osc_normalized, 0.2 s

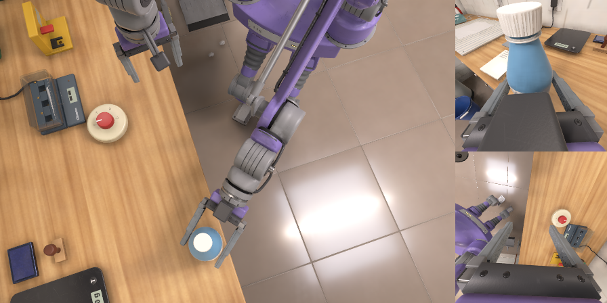R 454 -132 1175, 0 0 -100, 76 -65 0, 80. L 729 98 987, 90 -9 -42, -10 -100 0, 79. Camera 713 160 1851, -24 -13 -96, -45 90 -1

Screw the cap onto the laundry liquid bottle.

[0.000, 0.000, 0.000, 0.000, 0.000, 0.000, -1.00, 0.000, 0.000, 0.000, 0.000, 0.000, 0.000, -1.00]
